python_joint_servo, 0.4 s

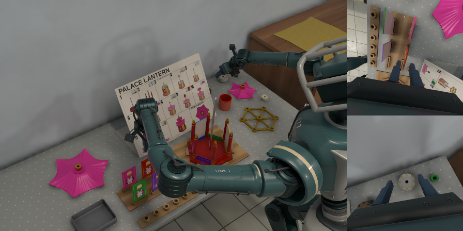R joints 81 33 -99 52 -114 47 -133, 715 -338 42, 57 -15 -81, -26 -97 -1, 66. L joints 103 56 -103 87 98 -88 -68, 504 337 151, -1 -1 -100, 99 -15 -1, 23. Torso joints 323. Base. Camera -202 918 1175, 52 -52 -68, -69 -72 2
right.servo_j([1.417, 0.579, -1.720, 0.902, -1.981, 0.820, -2.319])
right.gripper.move(0.066)
left.servo_j([1.793, 0.969, -1.804, 1.521, 1.707, -1.532, -1.188])
left.gripper.move(0.023)
torso.move(0.323)
base.move(0.000, 0.000, 0.000)

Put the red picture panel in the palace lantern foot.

left.servo_j([1.758, 0.973, -1.811, 1.510, 1.683, -1.496, -1.199])
